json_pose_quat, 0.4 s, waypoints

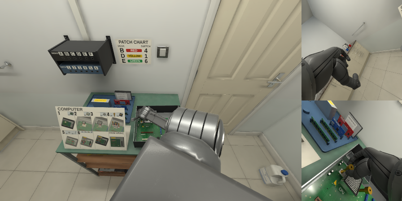R 397 -460 81, 2 0 -100, 70 -71 1, 11, tips 13 27 104, 20 51 105, 5 50 105, -8 34 50, -18 33 45. L 530 301 377, 41 8 -91, -90 15 -40, 28, tips 13 -11 91, 13 -67 92, 5 -36 62, -8 -34 55, -18 -33 50. Base. Head -60 46. Camera 92 -69 773, 35 -61 -72, -87 -50 0
{"right": {"position": [0.397, -0.460, 0.081], "rotation": [0.003, 0.925, 0.381, 0.010], "gripper": 0.011, "thumb": [0.013, 0.027, 0.104], "index": [0.020, 0.051, 0.105], "middle": [0.005, 0.050, 0.105], "ring": [-0.008, 0.034, 0.050], "little": [-0.018, 0.033, 0.045]}, "left": {"position": [0.530, 0.301, 0.377], "rotation": [0.186, -0.643, 0.735, -0.108], "gripper": 0.028, "thumb": [0.013, -0.011, 0.091], "index": [0.013, -0.067, 0.092], "middle": [0.005, -0.036, 0.062], "ring": [-0.008, -0.034, 0.055], "little": [-0.018, -0.033, 0.050]}, "base": [0.000, 0.000, 0.000], "head": [-1.051, 0.799]}

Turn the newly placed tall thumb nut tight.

{"right": {"position": [0.397, -0.460, 0.082], "rotation": [0.009, 0.956, 0.293, 0.009], "gripper": 0.000, "thumb": [0.015, 0.038, 0.101], "index": [0.019, 0.047, 0.104], "middle": [0.005, 0.046, 0.103], "ring": [-0.008, 0.034, 0.048], "little": [-0.018, 0.034, 0.044]}, "left": {"position": [0.530, 0.301, 0.378], "gripper": 0.029}, "head": [-1.049, 0.799]}
